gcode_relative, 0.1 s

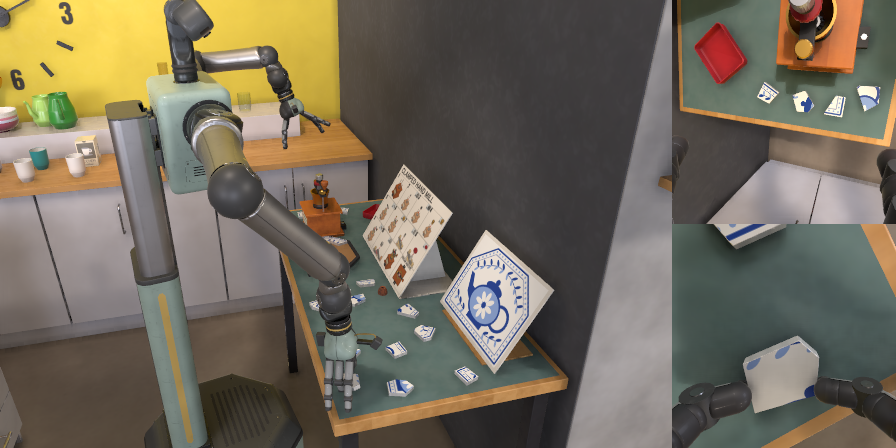R 244 -586 18, 9 -10 -99, -62 -79 2, 38, tips 0 -29 129, 23 93 137, 0 26 131, -23 92 137. L 494 356 325, 28 -21 -94, -93 16 -32, 126, tips 0 76 145, 23 -103 129, 0 -74 147, -23 -103 129. Base. Camera -146 -1482 903, 34 83 -44, 92 -39 -3

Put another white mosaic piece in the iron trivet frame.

T1 G91 G1 X1.5 Y4.6 Z5.2 A0.3 B0.0 C0.3 S23.1
